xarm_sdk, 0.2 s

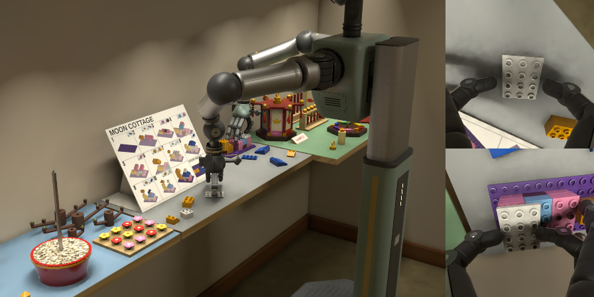R 594 -147 835, -1 7 -100, 4 100 7, 36, tips 0 -29 129, 23 77 145, 0 25 130, -23 78 145. L 375 369 793, 0 -1 -100, -59 81 0, 53, tips 0 36 133, 23 -101 131, 0 -34 134, -23 -98 133. Base. Camera -742 1928 1603, 54 -78 -32, -82 -57 0
right.set_servo_cartesian([593.6, -146.9, 835.1, 176.1, -1.0, 177.6])
right.set_gripper_position(244)
right.move_thumb(0.0, -28.7, 129.1)
right.move_index(23.0, 77.4, 145.1)
right.move_middle(0.0, 25.2, 130.2)
right.move_ring(-23.0, 78.2, 145.2)
left.set_servo_cartesian([374.9, 368.5, 793.3, -179.7, -0.3, -144.0])
left.set_gripper_position(357)
left.move_thumb(0.0, 36.2, 132.5)
left.move_index(23.0, -100.8, 130.8)
left.move_middle(0.0, -34.4, 133.8)
left.move_ring(-23.0, -97.7, 133.4)
base.move(0.0, 0.0, 0.0)

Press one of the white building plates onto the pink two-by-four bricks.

right.set_servo_cartesian([592.4, -146.3, 831.4, 176.2, -1.2, 177.7])
right.set_gripper_position(144)
right.move_thumb(0.0, -21.1, 126.1)
right.move_middle(0.0, 14.7, 125.8)
right.move_ring(-23.0, 78.4, 145.2)
left.set_servo_cartesian([374.6, 369.3, 785.4, -179.6, -0.3, -144.0])
left.set_gripper_position(360)
left.move_thumb(0.0, 36.4, 132.4)
left.move_index(23.0, -102.7, 129.0)
left.move_middle(0.0, -35.2, 134.0)
left.move_ring(-23.0, -102.4, 128.7)
base.move(0.0, -0.1, 0.0)
